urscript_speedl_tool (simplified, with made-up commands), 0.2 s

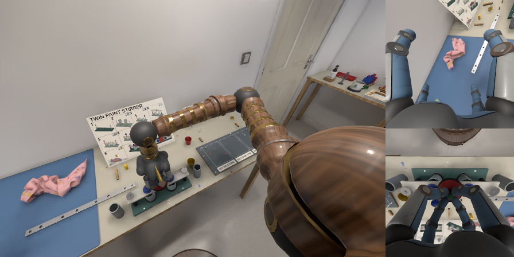R -153 615 331, 0 100 0, -96 0 28, 18, tips 0 -17 178, 19 1 178, 0 20 178, -18 1 178. L -719 447 117, 15 54 83, 99 -12 -10, 195, tips 0 110 179, 110 0 179, 0 -110 179, -110 0 179. Base. Camera 756, 0 68 73, 100 0 0

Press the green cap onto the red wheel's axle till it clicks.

right: speedl(in_tool([0.000, 0.000, 0.000, 0.00, 0.00, 0.00]), a=5)
right: rq_move(210)
right: set_thumb([0.000, -0.021, 0.001])
right: set_index([0.022, -0.003, 0.001])
right: set_middle([0.000, 0.014, 0.003])
right: set_ring([-0.017, -0.003, 0.001])
left: speedl(in_tool([0.000, 0.000, 0.000, 0.00, 0.00, 0.00]), a=5)
left: rq_move(0)
left: set_thumb([0.000, 0.000, 0.000])
left: set_index([0.000, 0.000, 0.000])
left: set_middle([0.000, 0.000, 0.000])
left: set_ring([0.000, 0.000, 0.000])
set_base([0.000, 0.000, 0.00])
